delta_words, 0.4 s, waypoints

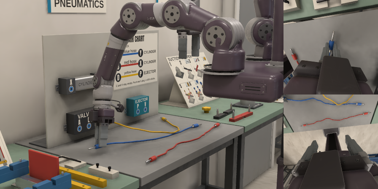R 176 142 1594, 0 100 0, 54 0 84, 94. L -146 448 1471, -3 97 -26, -58 19 79, 14. Base. Camera 488, 0 18 98, 100 0 0

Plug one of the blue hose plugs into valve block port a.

R right 0 L left 3 up 34 away 23 tipaway 4 cw 27 tipright 7 close 14 B500500500
